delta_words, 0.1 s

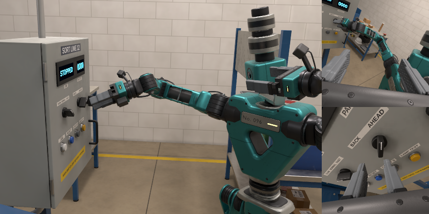R -235 284 1155, -92 35 -19, 7 60 80, 34. L 286 135 887, -58 7 81, 77 -29 57, 94. Camera 1527, 1 25 97, 100 -3 0

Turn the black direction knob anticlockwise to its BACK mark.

R left 23 down 1 away 18 tipnear 7 tipleft 1 L right 0
